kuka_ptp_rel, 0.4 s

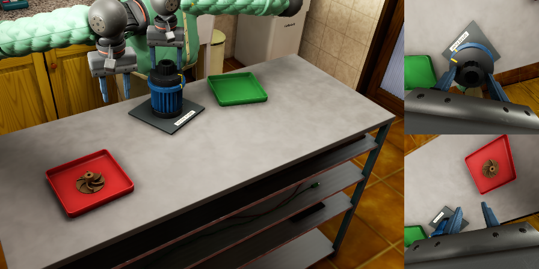R joints 140 77 -115 102 -75 111 -134, 627 -607 1082, 0 0 -100, -36 -93 0, 44. L joints 106 -7 -78 93 106 -99 -120, 514 -351 1035, 0 0 -100, -69 -73 0, 68. Torso joints 456. Camera 1406 -1061 1658, -56 55 -62, 68 73 4

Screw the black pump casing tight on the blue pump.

R: PTP_REL {A1 -0.09, A2 -0.03, A3 -0.05, A4 -0.04, A5 -0.02, A6 -0.09, A7 -0.03}
L: PTP_REL {A1 4.03, A2 -0.16, A3 1.71, A4 -3.15, A5 3.67, A6 -1.72, A7 -1.63}
